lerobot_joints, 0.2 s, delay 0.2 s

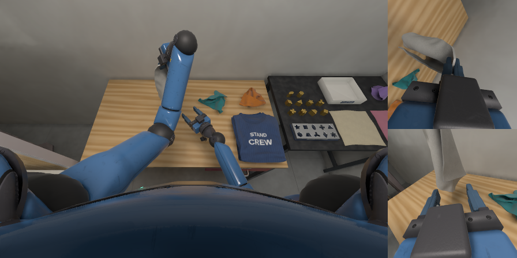R joints -21 -8 99 54 -19 -55, 539 24 1063, 79 59 -18, 60 -80 0, 66. L joints -22 39 95 -43 -111 119, 654 142 1275, 44 51 -74, 68 34 65, 7. Torso joints 837. Base. Head 0 63. Camera 94 0 1743, 46 0 -89, 0 -100 0
{"right_j1.pos": -21.1, "right_j2.pos": -8.2, "right_j3.pos": 98.9, "right_j4.pos": 53.9, "right_j5.pos": -18.9, "right_j6.pos": -55.5, "right_grip.pos": 70, "left_j1.pos": -21.5, "left_j2.pos": 39.4, "left_j3.pos": 95.0, "left_j4.pos": -43.1, "left_j5.pos": -110.9, "left_j6.pos": 119.1, "left_grip.pos": 7, "t1.pos": 837.3, "forward.pos": 0.0, "left.pos": 0.0, "turn_left.pos": 0.0, "pan.pos": 0.1, "tilt.pos": 62.9}

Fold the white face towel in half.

{"right_j1.pos": -28.8, "right_j2.pos": -7.4, "right_j3.pos": 98.5, "right_j4.pos": 12.1, "right_j5.pos": -11.6, "right_j6.pos": -12.6, "right_grip.pos": 70, "left_j1.pos": -20.9, "left_j2.pos": 40.6, "left_j3.pos": 92.6, "left_j4.pos": -44.1, "left_j5.pos": -111.6, "left_j6.pos": 121.5, "left_grip.pos": 5, "t1.pos": 837.3, "forward.pos": 0.0, "left.pos": -0.1, "turn_left.pos": 0.0, "pan.pos": 0.1, "tilt.pos": 62.9}
